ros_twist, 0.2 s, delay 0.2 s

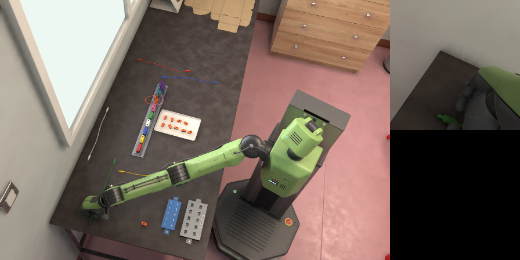R 614 -642 8, 18 4 -98, 23 -97 0, 10, tips 18 29 106, 17 65 108, 6 44 74, -10 40 66. Base. Camera 942 -59 1669, -49 -22 -84, -51 86 7

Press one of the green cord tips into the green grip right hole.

twist: {linear: {x: 0.000, y: -0.001, z: -0.026}, angular: {x: 0.00, y: 0.00, z: 0.00}}
gripper: {position: 0.010}
thumb: {thumb_x: 0.000, thumb_y: 0.000, thumb_z: 0.000}
index: {index_x: 0.000, index_y: 0.000, index_z: 0.000}
middle: {middle_x: 0.000, middle_y: 0.000, middle_z: 0.000}
ring: {ring_x: 0.000, ring_y: 0.000, ring_z: 0.000}
cmd_vel: {linear: {x: 0.000, y: 0.000}, angular: {z: 0.00}}
